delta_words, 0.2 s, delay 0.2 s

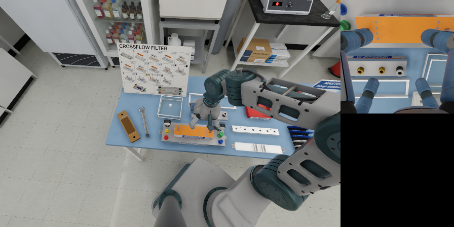R 152 587 277, -1 100 0, -65 -1 76, 99, tips 0 -59 158, 58 0 158, 0 59 158, -59 0 158. Base. Head 43 62. Camera 744, 0 89 47, 100 0 0

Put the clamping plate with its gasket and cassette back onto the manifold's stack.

R right 66 down 2 away 69 tipaway 0 open 2t500499500i501500500m500501500r499500500 B500500500
